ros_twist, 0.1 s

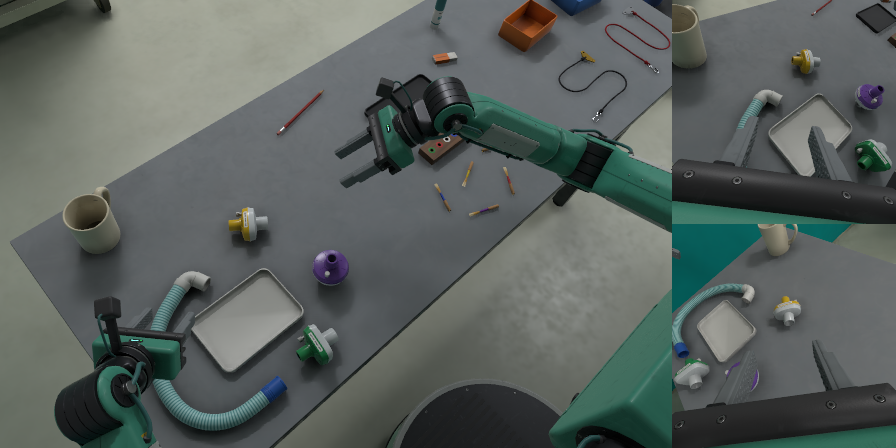R 658 24 181, 37 68 -63, 81 -57 -15, 62. L 624 421 169, 45 -61 -65, -74 -66 10, 56. Camera 278 480 987, 32 -39 -86, -67 -74 8

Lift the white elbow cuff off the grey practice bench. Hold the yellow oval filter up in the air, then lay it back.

right_twist: {linear: {x: 0.079, y: 0.161, z: -0.144}, angular: {x: -0.14, y: -0.15, z: 0.03}}
right_gripper: {position: 0.062}
left_twist: {linear: {x: 0.139, y: -0.027, z: -0.142}, angular: {x: 0.13, y: -0.12, z: -0.54}}
left_gripper: {position: 0.056}
